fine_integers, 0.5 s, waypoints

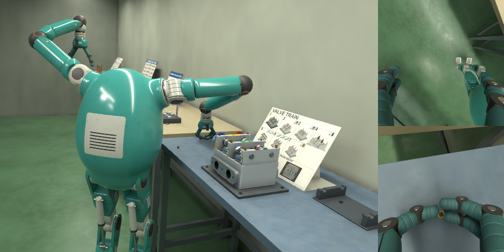R 404 -347 873, 46 0 -89, 38 -90 20, 2, tips 0 -11 130, 12 6 130, -12 10 131. L 337 430 1256, 0 0 -100, 0 -100 0, 126, tips 0 75 145, 12 -74 147, -12 -74 147. Base. Camera -1420 -598 1400, 95 19 -24, 21 -98 7
40366,-34749,87344,28831,6525,7061,206,0,-1122,12955,1152,613,12976,-1151,975,13084,33706,42977,125557,31392,11,59,12610,0,7512,14546,1151,-7405,14655,-1152,-7405,14655,0,0,0

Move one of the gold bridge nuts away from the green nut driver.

40338,-34724,86858,28851,6485,7065,27,0,-873,12814,1152,591,12984,-1151,757,13048,33714,42953,125538,31396,12,45,12610,0,7513,14545,1151,-7405,14655,-1152,-7406,14654,-11,-4,-1
